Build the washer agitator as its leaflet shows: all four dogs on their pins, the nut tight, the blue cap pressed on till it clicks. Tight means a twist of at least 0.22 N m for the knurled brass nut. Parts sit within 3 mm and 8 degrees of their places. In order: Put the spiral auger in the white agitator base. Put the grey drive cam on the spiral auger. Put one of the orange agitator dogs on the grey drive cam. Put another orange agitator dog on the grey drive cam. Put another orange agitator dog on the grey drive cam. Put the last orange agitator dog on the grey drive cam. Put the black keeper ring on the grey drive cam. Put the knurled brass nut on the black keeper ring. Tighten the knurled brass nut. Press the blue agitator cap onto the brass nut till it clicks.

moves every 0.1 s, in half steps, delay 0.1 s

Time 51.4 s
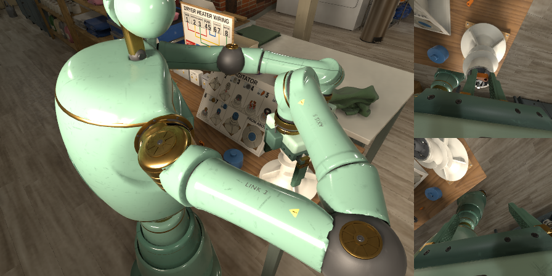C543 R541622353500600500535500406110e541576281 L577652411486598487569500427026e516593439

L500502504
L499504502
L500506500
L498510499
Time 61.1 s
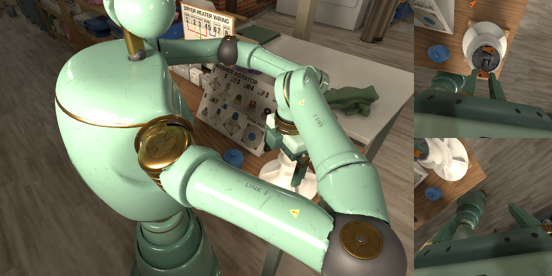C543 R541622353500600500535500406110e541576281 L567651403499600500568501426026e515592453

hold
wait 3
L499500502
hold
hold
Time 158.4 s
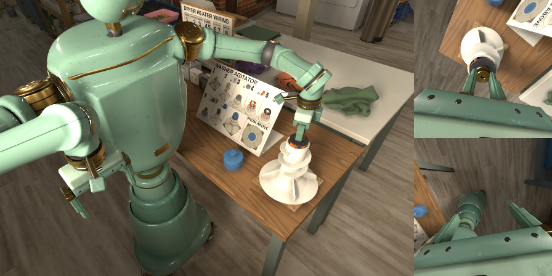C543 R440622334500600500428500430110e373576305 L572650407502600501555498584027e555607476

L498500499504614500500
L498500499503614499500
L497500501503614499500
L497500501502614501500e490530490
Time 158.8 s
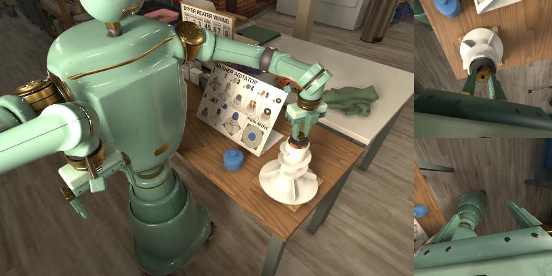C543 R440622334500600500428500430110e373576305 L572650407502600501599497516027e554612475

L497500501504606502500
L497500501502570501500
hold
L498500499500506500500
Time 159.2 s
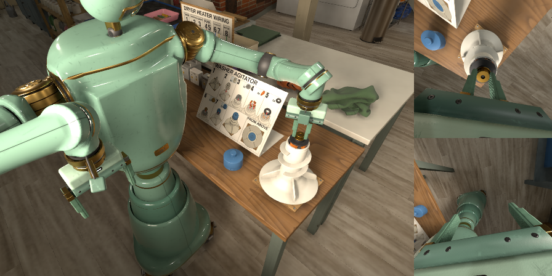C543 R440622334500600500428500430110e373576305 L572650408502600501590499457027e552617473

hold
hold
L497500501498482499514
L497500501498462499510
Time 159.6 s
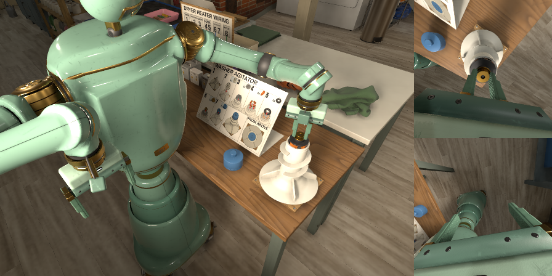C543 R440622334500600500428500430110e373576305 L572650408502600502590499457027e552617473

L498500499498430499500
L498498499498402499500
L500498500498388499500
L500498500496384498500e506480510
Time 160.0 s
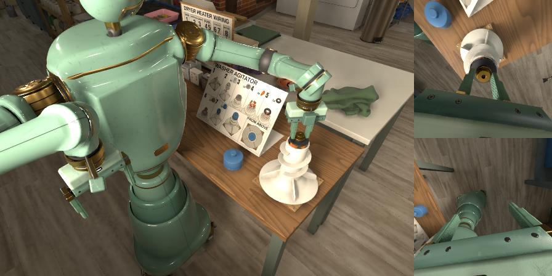C543 R439622334500600500428500430110e373576305 L572650407502600502599497512037e554614474

L500500500496384498500
L498500499496386498500
L500498500496384498500
L500498500496386500500
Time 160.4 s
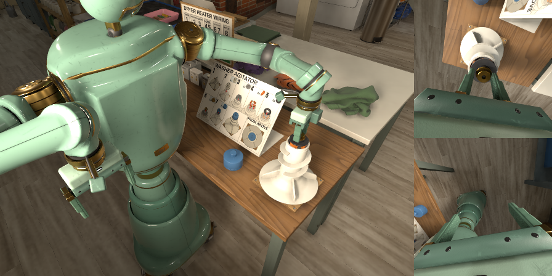C543 R440622334500600500428500430110e373576305 L572650407503600502558497581037e555609475

L500498500496386500500
L500500500498386499500
L502498501498384499500
L502498501496384498500
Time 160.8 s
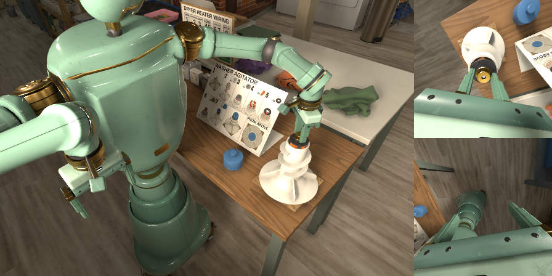C543 R440622334500600500428500430110e373576305 L572650407503600502479499598037e556605476

L500498500496384498500
L500498500496384498500e502490501
L500500500496386500500
L500500500497386501500
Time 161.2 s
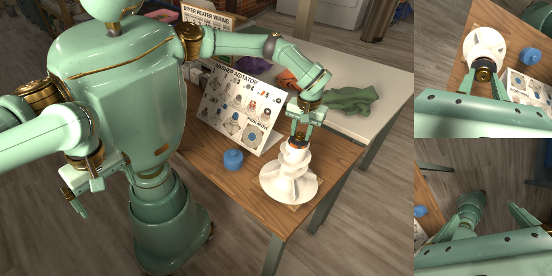C543 R440622334500600500428500430110e373576305 L573650407503600501413502550037e557601477

L499498502498384499500
L502498501496384498500
L502500501496384498500
L501500503496386498500
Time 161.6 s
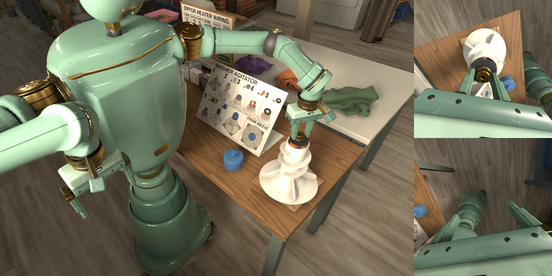C543 R439622334500600500428500430110e373576305 L573650407503600501405503469037e557598477

L499498502498386499500
L499498502498384499500
L499498502496386498500
L499500502496386498500
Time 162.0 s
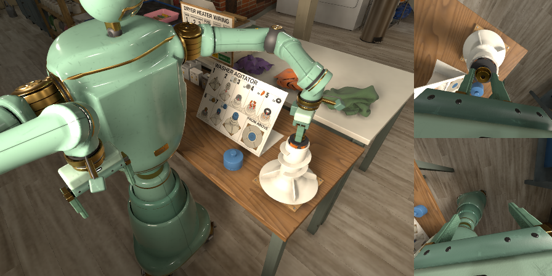C543 R439622334500600500428500430110e373576305 L573650407502600502459503409037e557595477

L497500501496386498500
L499500502498394499482
L499500502498446499500
L499502502500510500500
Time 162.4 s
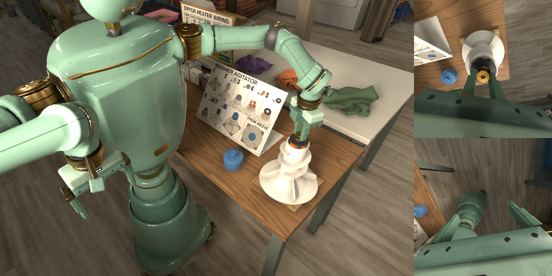C543 R439622333500600500428500430110e373576305 L572650407503600502534501406026e558592477

L499502502501562503500
L501502503502592501492
L502502501502606501500
L502502501504610502500
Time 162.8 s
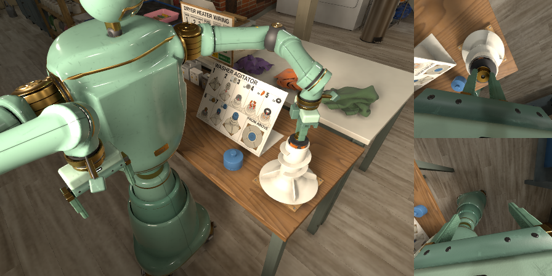C543 R439623334500600500428500430110e373576305 L572650407503600501488501401026e557593478

L502502501504610500500
L502502501504610500500
L502502501504608500500
L502502501504608500500
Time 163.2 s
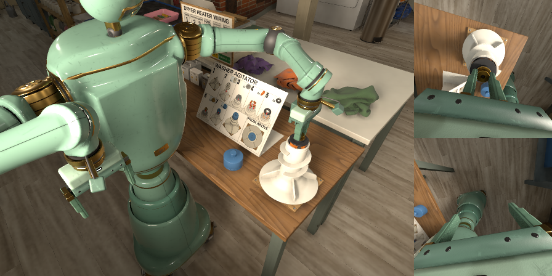C543 R439622334500600500428500430110e373576305 L572650407502600501421502438026e557596478

L503502499503610499500
L501502498503610499500
L501502498503610499500
L501500498503610499500
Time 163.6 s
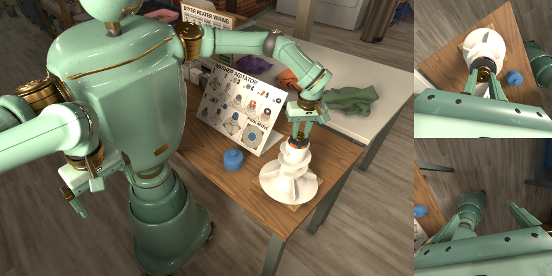C543 R439622334500600500428500430110e373576305 L572650407502600501401502511026e557599478

L501500498503608499500
L501500498503608499500
L499500497504610500500
L499500497504610500500
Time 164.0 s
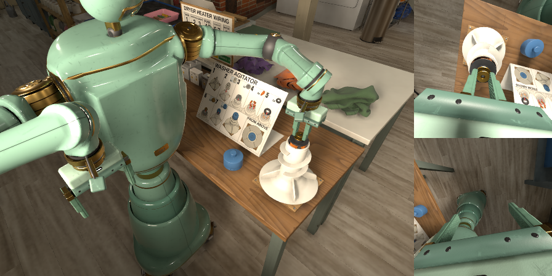C543 R439622334500600500428500430110e373576305 L572650407502600501437501578026e556602477

L499500497504610502500
L499500497502608501500
L498500499504608502500e494526494
L498500499504608502500
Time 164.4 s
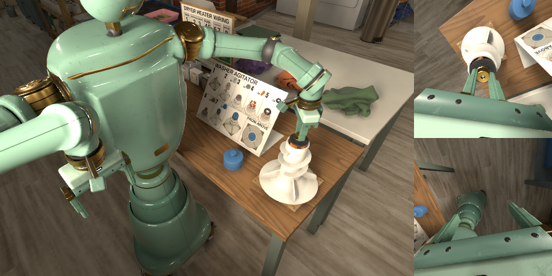C543 R440622334500600500428500430110e373576305 L572650407503600501510499600026e556605477

L498500499504610500500
L498500499503610499500
L498500499504610500500
L498500499504610500500
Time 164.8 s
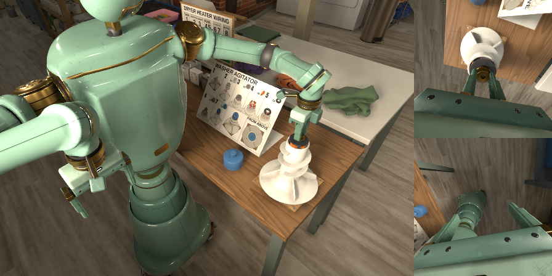C543 R440622334500600500428500430110e373576305 L572650407502600501577498563026e555610476

L497500501504608500500
L497500501502608501500
L497500501502608501500e491528491
L497500501503602499500
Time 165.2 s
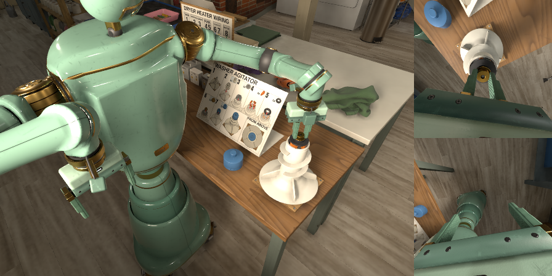C543 R440622334500600500428500430110e373576305 L572650407502600501600498491026e554613474

L497500501503566499500
L497500501502526501500
L499498502500500500500
hold
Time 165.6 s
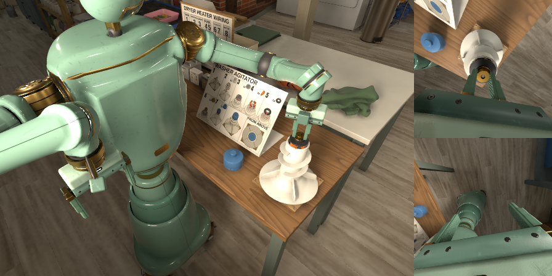C543 R440622334500600500428500430110e373576305 L572650408502600501589498455026e552617473

hold
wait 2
L499498502500496500515
L497498501498482499511
L497498501498462499500
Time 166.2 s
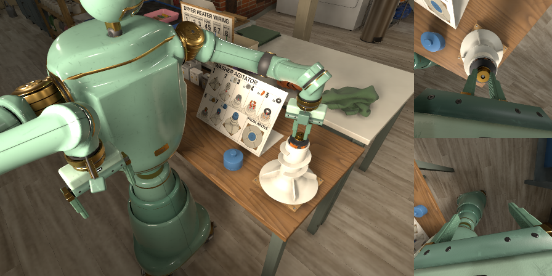C543 R440622334500600500428500430110e373576305 L572650408502600501590498456034e553617473

L500500500498434499500
L500500500498410499500
L500498500498396499500
L500498500496394500500
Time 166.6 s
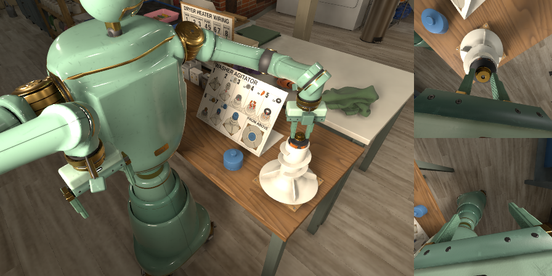C543 R440622334500600500428500430110e373576305 L572650408503600501600497499036e554613474

L500498500496394500500e504484505
L498500499496400500500
L498500499498436499500
L500498500500476500500
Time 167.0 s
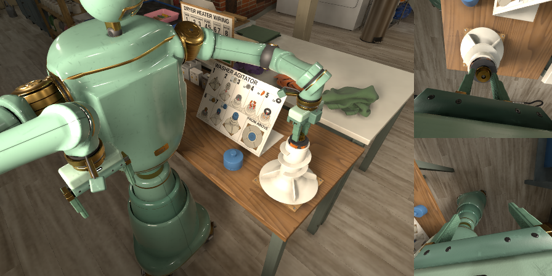C543 R440622334500600500428500430110e373576305 L572650407503600501574498567036e555610476

L500498500500496500500
hold
hold
L499498502500500500482
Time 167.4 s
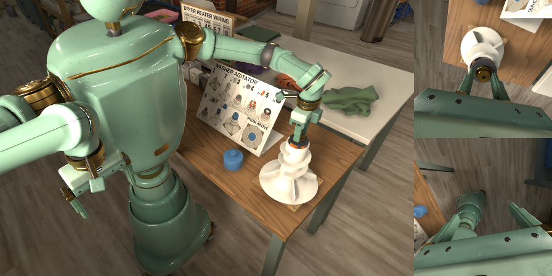C543 R440622334500600500428500430110e373576305 L572650407503600501566497575036e555609476

hold
hold
hold
L498500499500502500500
L498500499500510500500
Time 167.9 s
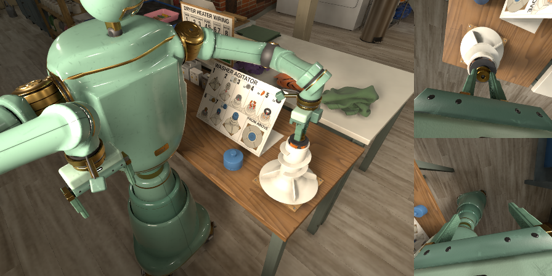C543 R440622334500600500428500430110e373576305 L572650407503600501566497575027e555609476

L498500499500516500500
L498500499502520501500
L500500500500496500500
hold
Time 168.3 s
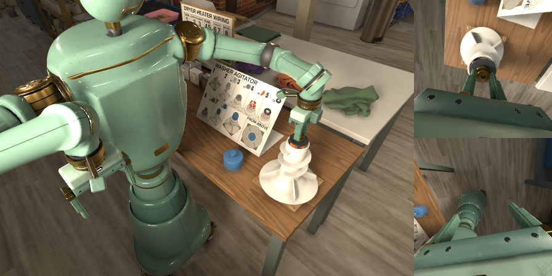C543 R440622334500600500428500430110e373576305 L572650407502600501572498570027e555609476

hold
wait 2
L498500499500500500514
hold
hold
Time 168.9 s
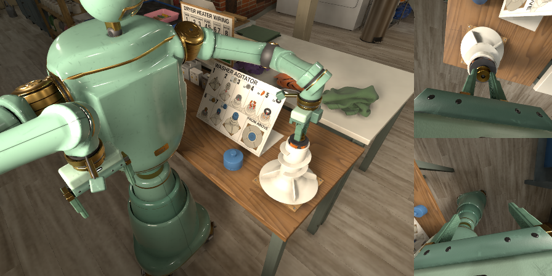C543 R440622334500600500428500430110e373576305 L573650407502600501568498573029e555609476

L499498502
hold
hold
L500494500
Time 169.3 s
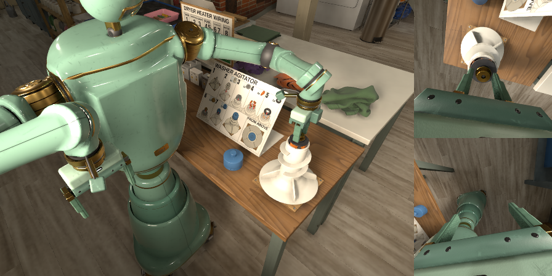C543 R440622334500600500428500430110e373576305 L572650407502600501568498573041e555609476

L500480500
L495464504500498500500
L476450514500496500500
L453450524500492500509
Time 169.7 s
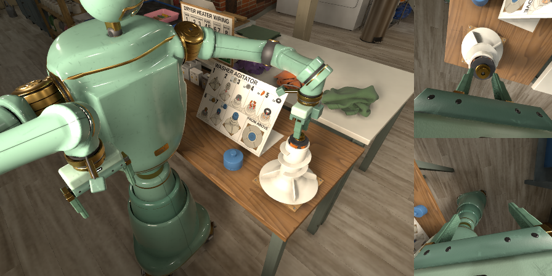C543 R440623334500600500428500430110e373576305 L572645408503600501567498574041e555607476

L430472537502488501500
L417500543501488503500
L417530543501488503500
L421554541501488503500
